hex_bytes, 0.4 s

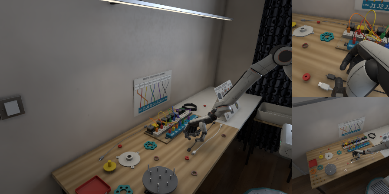R 307 664 969, -26 83 -49, -78 12 61, 12, tips 24 43 154, 25 91 157, 9 62 105, -14 57 94, -30 56 85. Base. Camera 717, 0 35 94, 100 -1 0

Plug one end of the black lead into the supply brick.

7D98028A0800800800E90800800800800800800800800800800800800800800800800800800
